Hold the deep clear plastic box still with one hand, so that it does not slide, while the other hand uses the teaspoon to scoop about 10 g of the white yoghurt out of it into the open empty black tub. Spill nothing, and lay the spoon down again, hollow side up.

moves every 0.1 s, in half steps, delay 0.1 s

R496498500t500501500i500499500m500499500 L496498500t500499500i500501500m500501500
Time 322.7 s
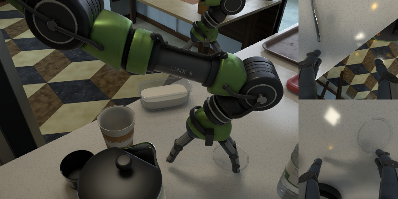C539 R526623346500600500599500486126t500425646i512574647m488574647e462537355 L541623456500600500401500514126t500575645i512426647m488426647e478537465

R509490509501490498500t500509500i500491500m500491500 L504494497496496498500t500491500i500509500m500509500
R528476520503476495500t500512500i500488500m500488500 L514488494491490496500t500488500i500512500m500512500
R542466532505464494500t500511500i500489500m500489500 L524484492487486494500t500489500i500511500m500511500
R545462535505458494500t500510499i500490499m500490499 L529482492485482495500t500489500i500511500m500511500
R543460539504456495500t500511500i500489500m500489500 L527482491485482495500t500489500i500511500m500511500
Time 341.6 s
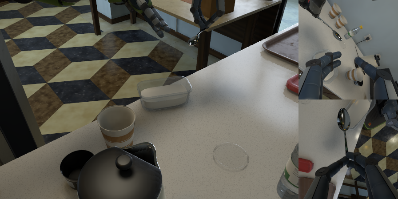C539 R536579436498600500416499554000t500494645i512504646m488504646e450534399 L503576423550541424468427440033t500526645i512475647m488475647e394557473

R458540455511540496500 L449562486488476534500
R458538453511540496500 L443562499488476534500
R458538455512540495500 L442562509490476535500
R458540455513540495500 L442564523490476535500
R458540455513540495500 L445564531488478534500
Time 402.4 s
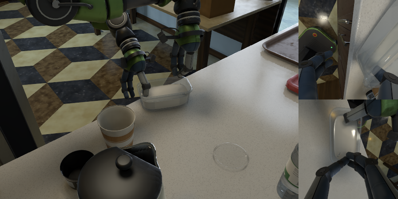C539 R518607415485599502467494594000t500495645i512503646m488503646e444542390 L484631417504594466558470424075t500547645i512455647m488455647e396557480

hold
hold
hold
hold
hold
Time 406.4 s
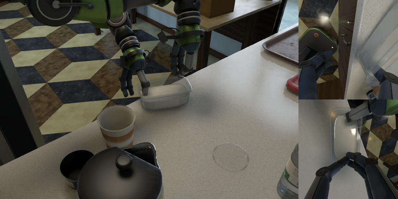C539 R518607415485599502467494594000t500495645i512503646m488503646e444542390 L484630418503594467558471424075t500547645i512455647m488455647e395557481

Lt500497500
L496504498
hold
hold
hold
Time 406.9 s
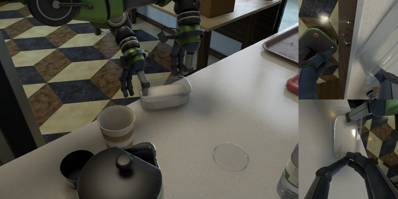C539 R518607415485599502467494594000t500495645i512503646m488503646e444542390 L484630418503594467558471424075t500547645i512455647m488455647e395557481

hold
L497502501
hold
hold
L496502498
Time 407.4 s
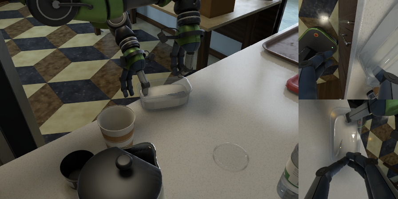C539 R518607415485599502467494594000t500495645i512503646m488503646e444542390 L484630418503594467558471424075t500547645i512455647m488455647e395557481

hold
Lt500497501
hold
hold
hold
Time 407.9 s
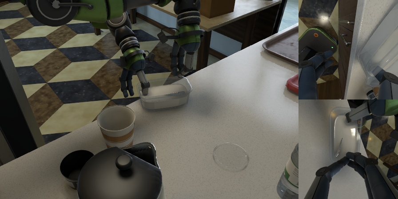C539 R518607415485599502467494594000t500495645i512503646m488503646e444542390 L484630418503594467558471424075t500547646i512455647m488455647e395557481

hold
Lt500497500
hold
hold
hold
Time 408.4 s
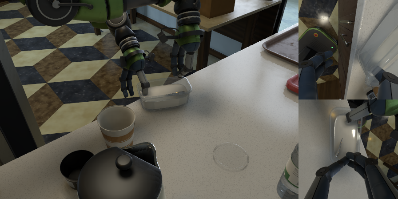C539 R518607415485599502467494594000t500495645i512503646m488503646e444542390 L484630418504594467558471424075t500546646i512455647m488455647e395557481

hold
hold
hold
hold
hold
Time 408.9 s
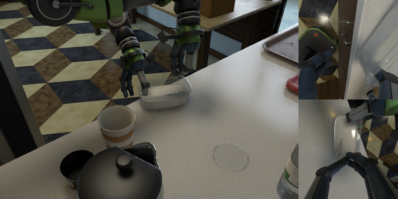C539 R518607415485599502467494594000t500495645i512503646m488503646e444542390 L484630418503594467558471424074t500546646i512455647m488455647e395557481

hold
hold
hold
hold
Lt500498500
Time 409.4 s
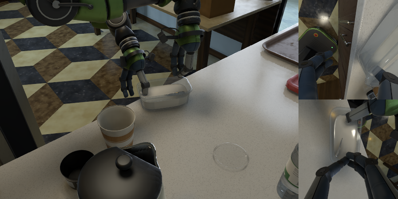C539 R518607415485599502467494594000t500495645i512503646m488503646e444542390 L484630418503594467558471424074t500546646i512455647m488455647e395557481

hold
hold
hold
hold
hold
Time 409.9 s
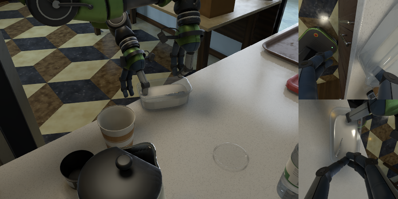C539 R518607415485599502467494594000t500495645i512503646m488503646e444542390 L484630418503594467558471424075t500547646i512455647m488455647e395557481

hold
hold
hold
hold
hold
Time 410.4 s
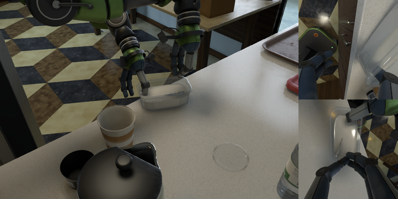C539 R518607415485599502467494594000t500495645i512503646m488503646e444542390 L484630418503594467558471424075t500547646i512455647m488455647e395557481

Lt500497500
hold
hold
hold
hold
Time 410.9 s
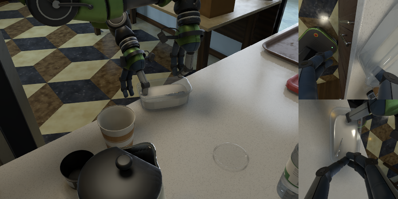C539 R518607415485599502467494594000t500495645i512503646m488503646e444542390 L484630418503594467558471424075t500547645i512455647m488455647e395557481

hold
hold
hold
hold
hold
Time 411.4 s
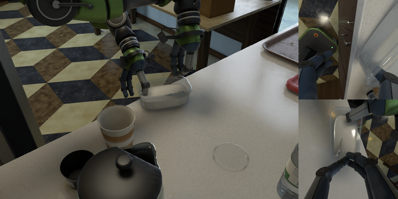C539 R518607415485599502467494594000t500495645i512503646m488503646e444542390 L484630418503594467558471424075t500547645i512455647m488455647e395557481

hold
hold
hold
Lt500498500
hold
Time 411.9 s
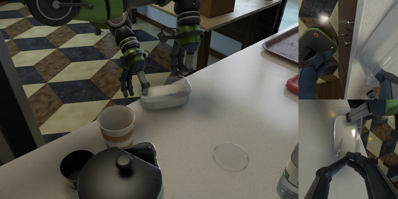C539 R518607415485599502467494594000t500495645i512503646m488503646e444542390 L484630418503594467558471424075t500546645i512455647m488455647e395557481

hold
hold
hold
hold
hold
